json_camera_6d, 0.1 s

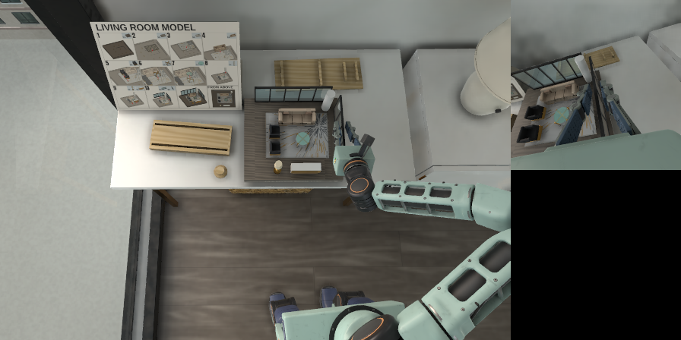R 261 -124 1120, 0 -65 76, 100 -1 0, 22. Base. Camera 1172, 0 -27 -96
{"arm": {"position": [0.261, -0.124, 1.120], "rotation": [-0.007, -0.760, -0.650, 1.000, -0.008, -0.001], "gripper": 0.022}, "base": [0.000, 0.000, 0.000]}

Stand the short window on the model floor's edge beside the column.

{"arm": {"position": [0.261, -0.123, 1.115], "rotation": [-0.006, -0.761, -0.649, 1.000, -0.009, 0.000], "gripper": 0.022}, "base": [0.000, 0.000, 0.000]}
